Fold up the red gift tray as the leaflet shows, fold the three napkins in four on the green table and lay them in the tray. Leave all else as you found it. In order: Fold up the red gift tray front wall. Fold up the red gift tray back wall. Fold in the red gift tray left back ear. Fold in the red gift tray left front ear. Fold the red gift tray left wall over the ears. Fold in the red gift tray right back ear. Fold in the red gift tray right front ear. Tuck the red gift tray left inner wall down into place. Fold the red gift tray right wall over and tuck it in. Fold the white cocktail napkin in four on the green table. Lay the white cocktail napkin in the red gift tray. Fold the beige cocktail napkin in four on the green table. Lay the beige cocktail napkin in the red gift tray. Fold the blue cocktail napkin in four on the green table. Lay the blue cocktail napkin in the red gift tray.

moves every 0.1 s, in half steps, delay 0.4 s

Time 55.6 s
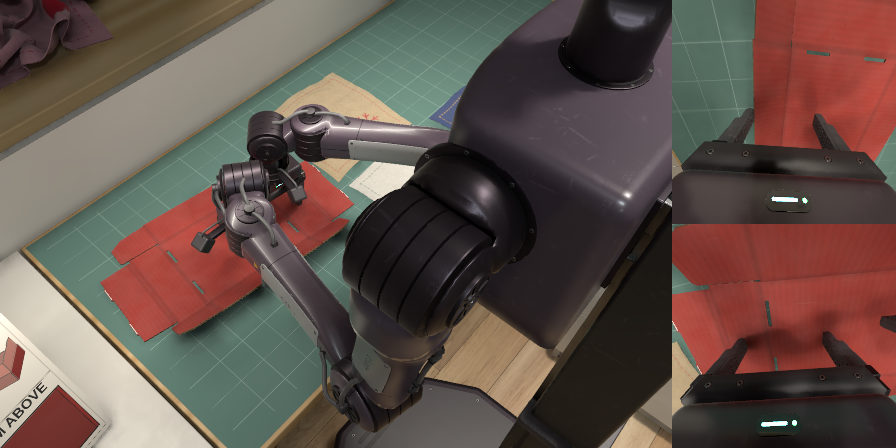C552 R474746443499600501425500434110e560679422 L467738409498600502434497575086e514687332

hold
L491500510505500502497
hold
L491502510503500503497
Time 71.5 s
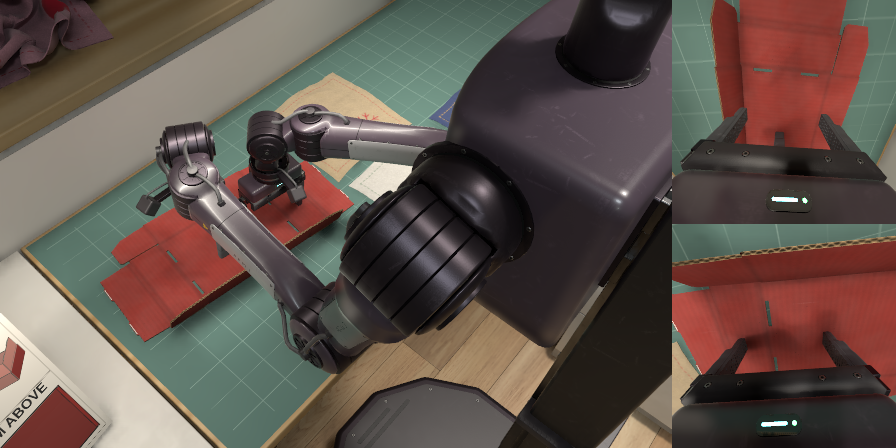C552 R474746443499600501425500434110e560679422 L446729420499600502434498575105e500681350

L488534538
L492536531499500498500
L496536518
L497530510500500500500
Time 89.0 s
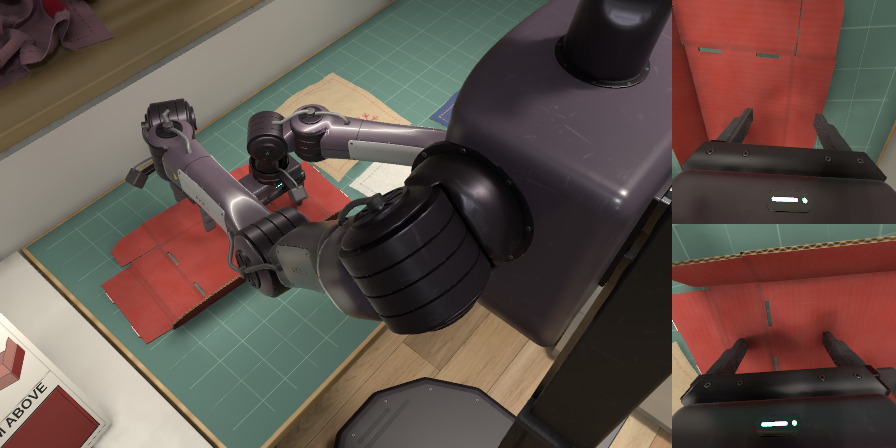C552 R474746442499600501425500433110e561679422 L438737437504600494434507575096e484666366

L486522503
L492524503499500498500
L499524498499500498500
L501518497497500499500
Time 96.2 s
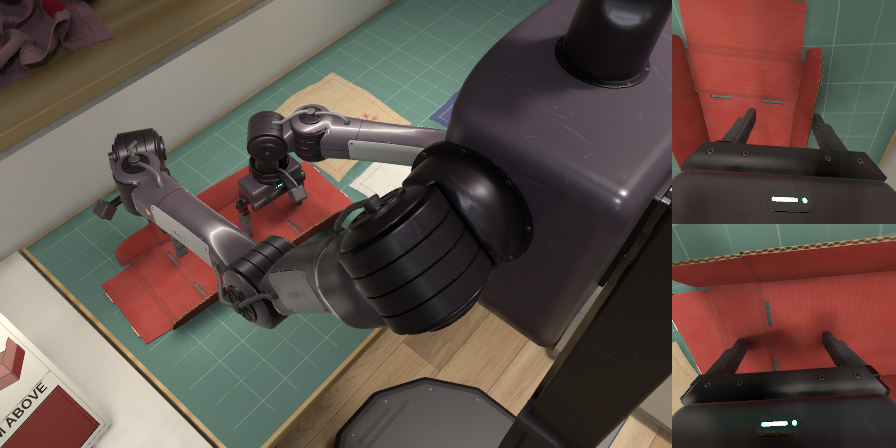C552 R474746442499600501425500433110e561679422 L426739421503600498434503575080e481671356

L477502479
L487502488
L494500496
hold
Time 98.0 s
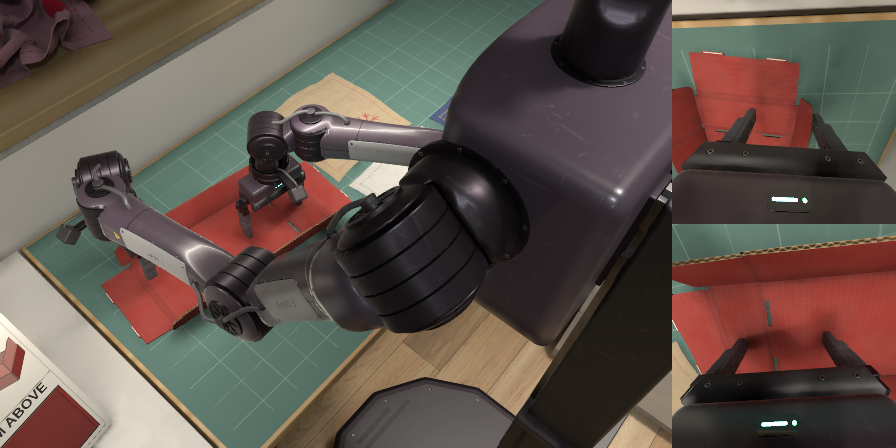C552 R474746442499600501425500433110e561680421 L416740412502600499433502575080e478671352

L531502480
L531502480
L531500485
L533500490
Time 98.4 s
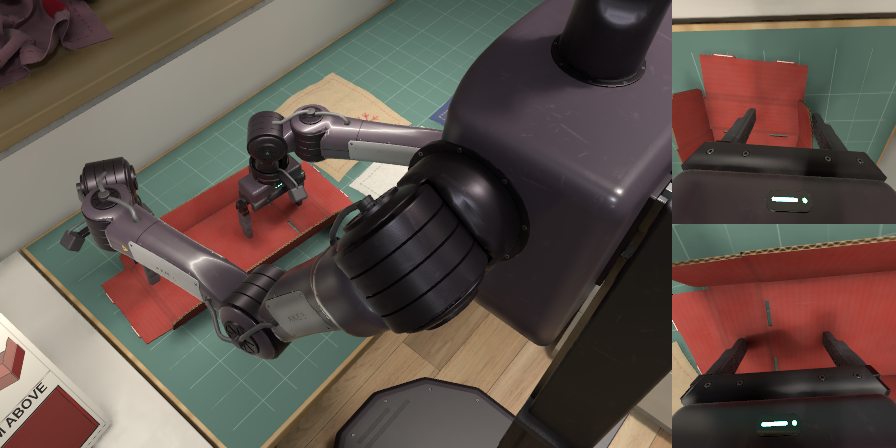C552 R474746442499600501425500433110e561680421 L420739408500600500433500575080e483675348

L537500495
L537500501
L534500507
L534500511
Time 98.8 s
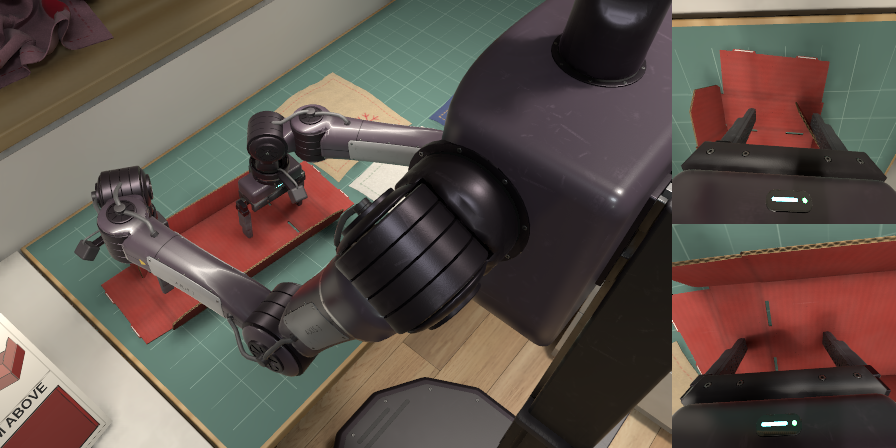C552 R474746442499600501425500433110e561680421 L426739405500600500433500575080e490680345

L533500515
L528500519
L523500523
L522500526
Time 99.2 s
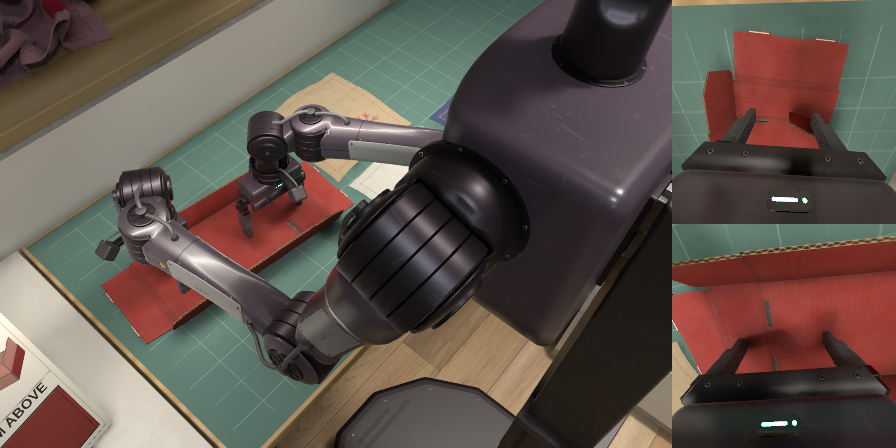C552 R474746442499600501425500433110e561680422 L433739405500600500433500575080e494681344

L521500528
L515500531
L511500530
L508500527
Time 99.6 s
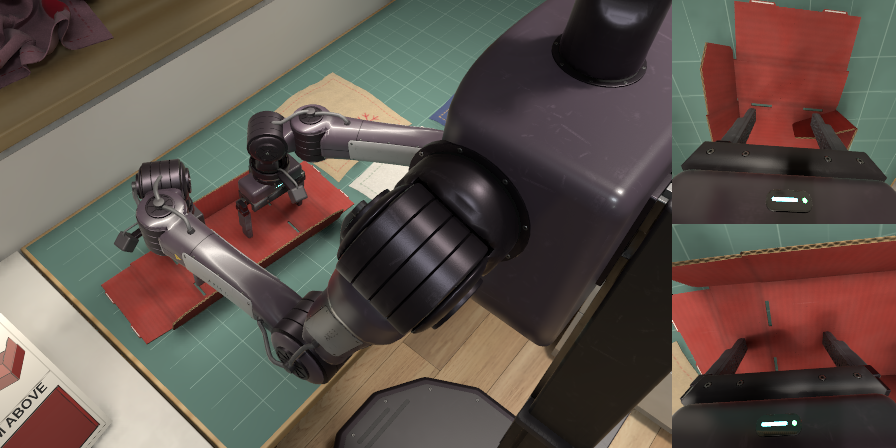C552 R474746442499600501425500433110e561680421 L439739410500600500433500575080e497682345

L503498520
L502498510
hold
hold
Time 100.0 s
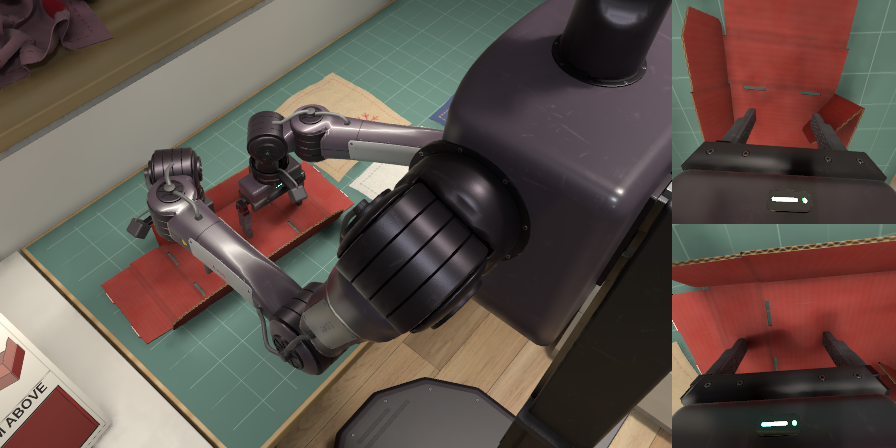C552 R474746442499600501425500433110e561680421 L442740416500600500433500575080e496681347

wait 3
L504498499
hold
hold
L500500500
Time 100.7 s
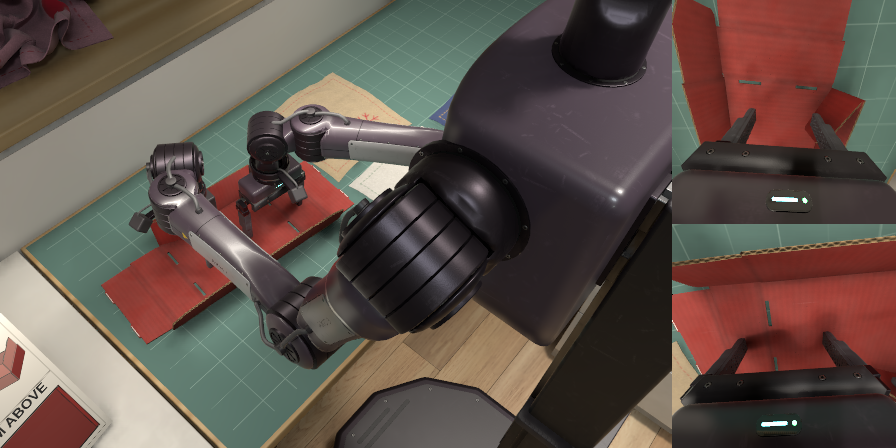C552 R474746442499600501425500433110e561680421 L442739418500600500433500575080e495680349

hold
L500500494
L496500484
L492500473
L486500462501502502500
L479500461
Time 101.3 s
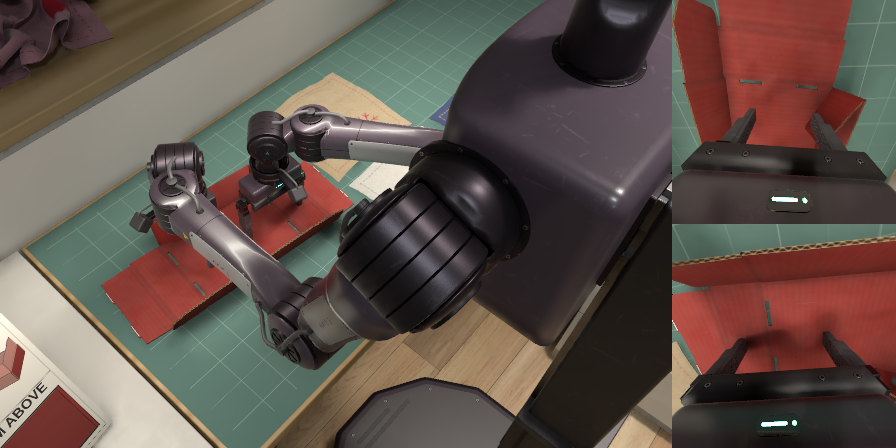C552 R474746442499600501425500433110e561680421 L442739418500600500433500575080e495680349

L472502465500500500500
L466500470
L462498471
L464498473500500500497
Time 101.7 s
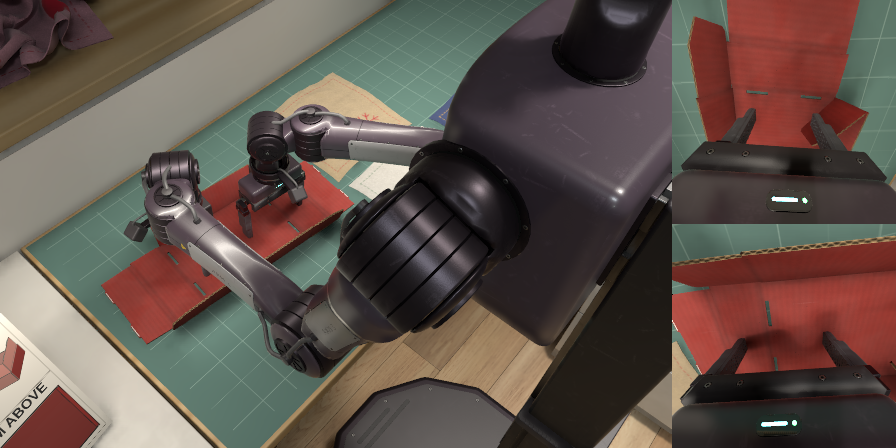C552 R474746442499600501425500433110e561680422 L440739411499600500434499575080e497682345

L469500473
L474500471500500500497
L483498470500500500497
L490500467
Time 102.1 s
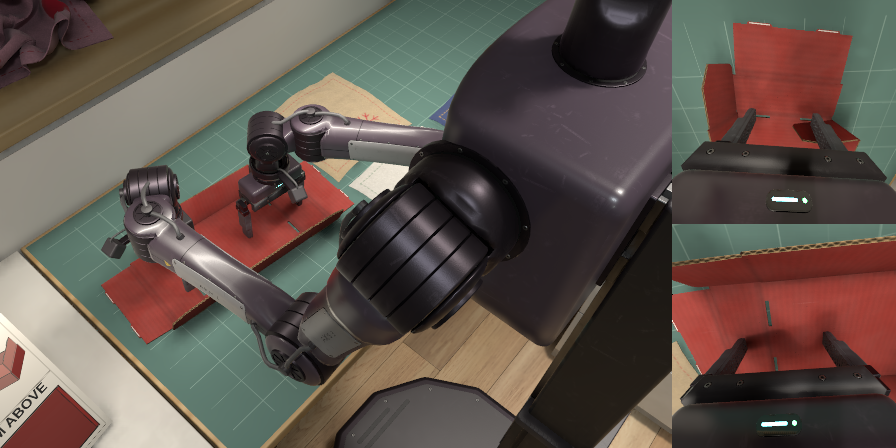C552 R474746442499600501425500433110e561680421 L432739405500600501434499575080e494681344

L494500466498500501497
L495500463
L496498461500500500497
L501500457
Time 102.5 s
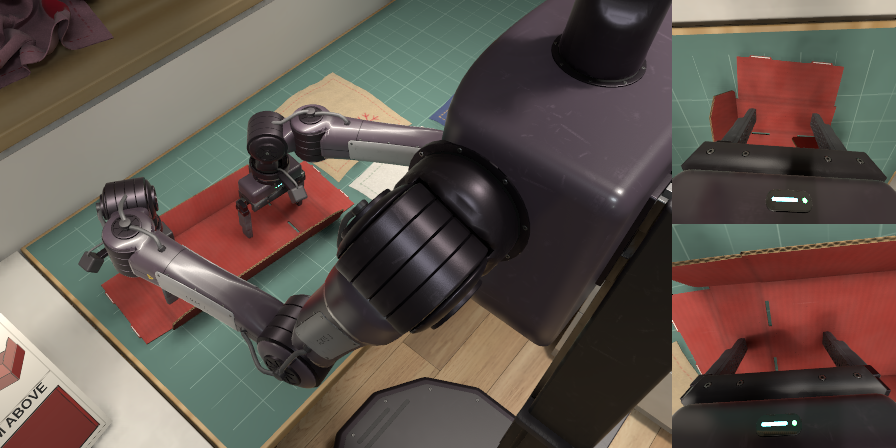C552 R474746442499600501425500433110e561680421 L427739398500600501434499575077e493681342

L507500455500500500497
L515500454
L520500456500500500497
L526500461
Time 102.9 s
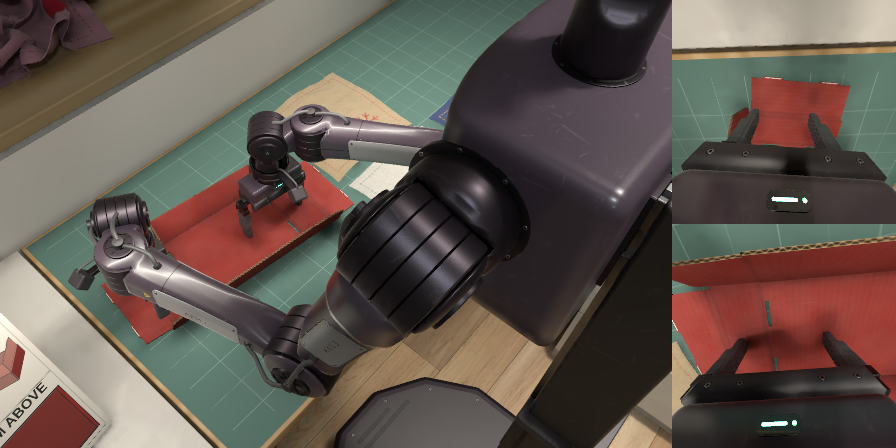C552 R474746442499600501425500433110e561680422 L426739391500600500434500575071e495683340

L532500465500500500497
L535500468
L536498472498500501497
L536498482
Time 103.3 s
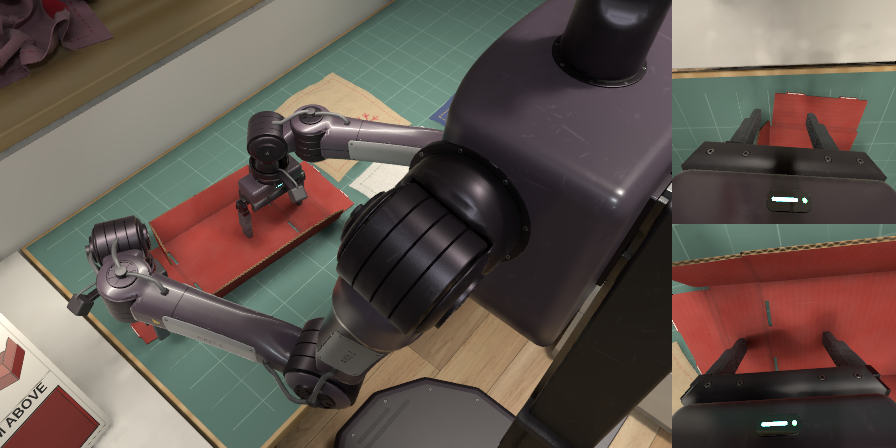C552 R474746442499600501425500433110e561680422 L429739379500600501434499575065e504685336

L537500503499500498497
L534500517
L529500521500500500497
L519500517
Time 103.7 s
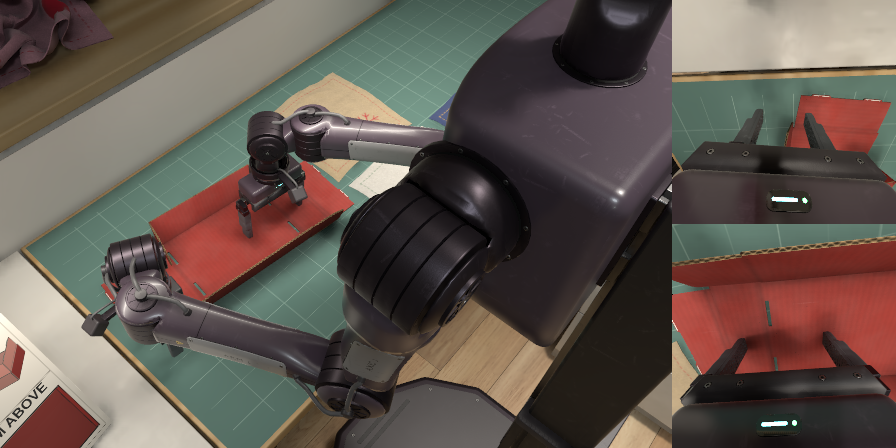C552 R474746442499600501425500433110e561679422 L437739373499600500434499575059e513686334

L509500507500500500497
hold
L502500499500500500497
hold
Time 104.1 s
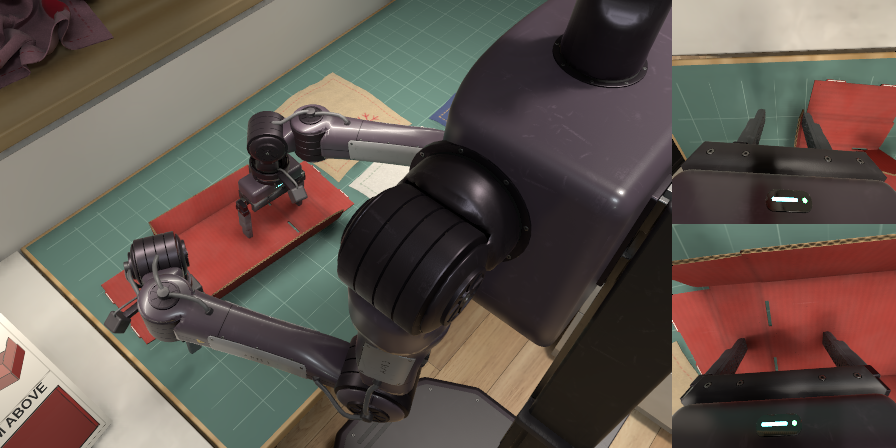C552 R474746442499600501425500433110e561679422 L443739376500600500434499575053e517687333

L500500500500500500497
hold
L500498500500500500497
hold
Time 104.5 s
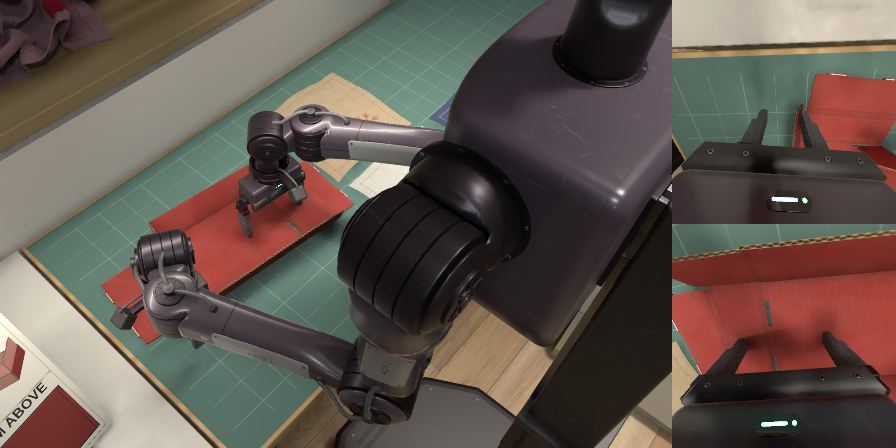C552 R474746442499600501425500433110e561679422 L444739376500600500434499575047e517687333

L503500501500500500497
hold
L498500505
L493498511
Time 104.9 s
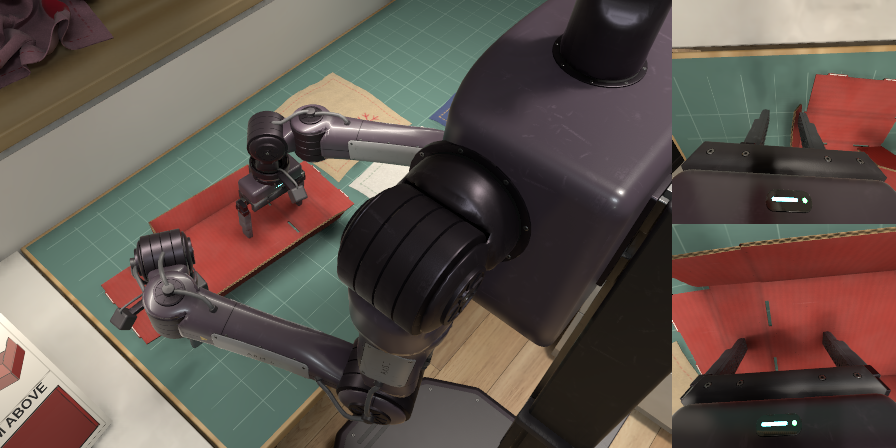C552 R474746442499600501425500433110e561679422 L444739376500600500434499575041e517687333

L488498519
L486500526
L483500530500500500497
L483500530
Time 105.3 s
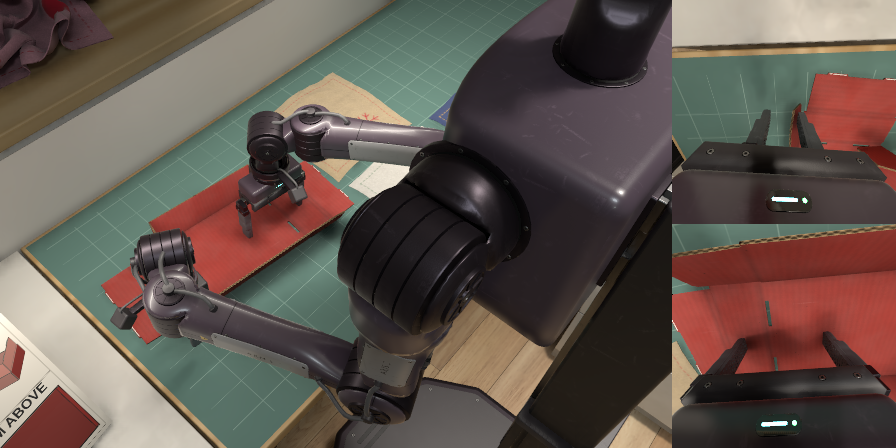C552 R474746442499600501425500433110e561679422 L444739377500600500434499575038e516687333

L485498529500498500500
L485498529
L483500530500500500500
L484500531
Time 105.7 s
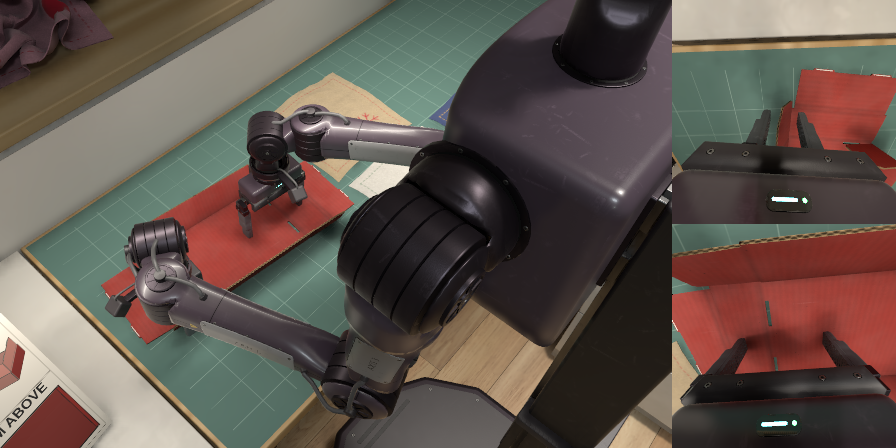C552 R474746442499600501425500433110e561679422 L440740382500600500434500575038e511686335

L488500532
L495500532
L499500532
L502500535
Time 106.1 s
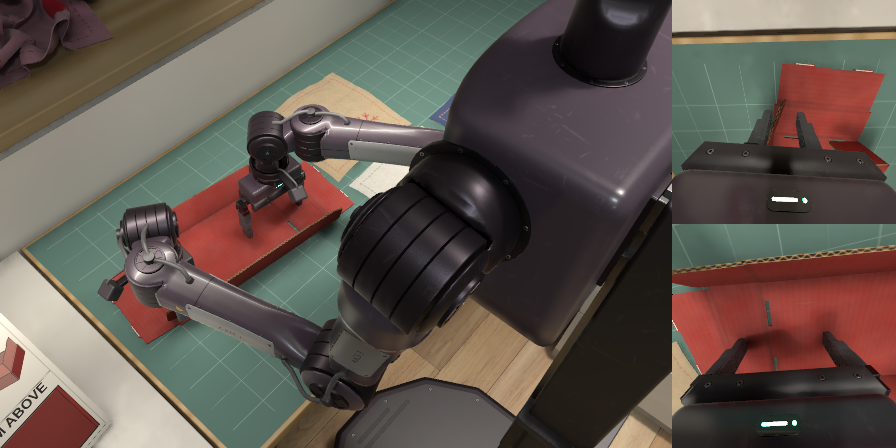C552 R474746442499600501425500433110e561679422 L436739388500600500434500575035e505685338

L508500533
L514500531
L517500530
L519500529
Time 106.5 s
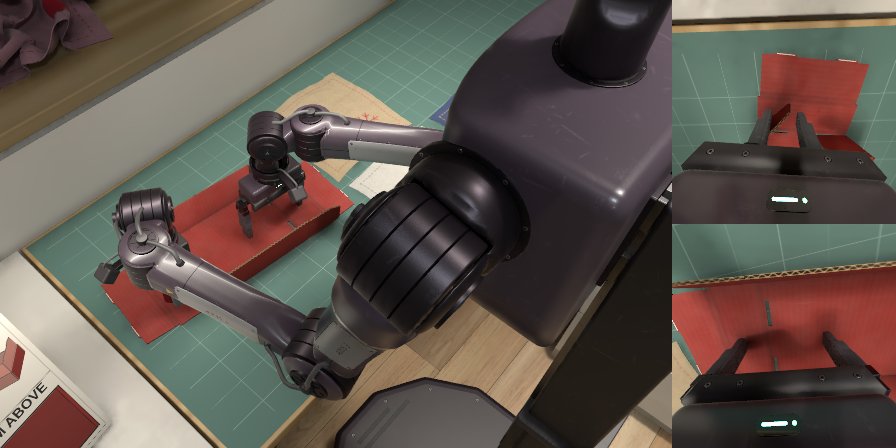C552 R474746442499600501425500433110e561680422 L434739396500600500434500575035e499683341

L520500527
L523498523
L527498520
L531500516
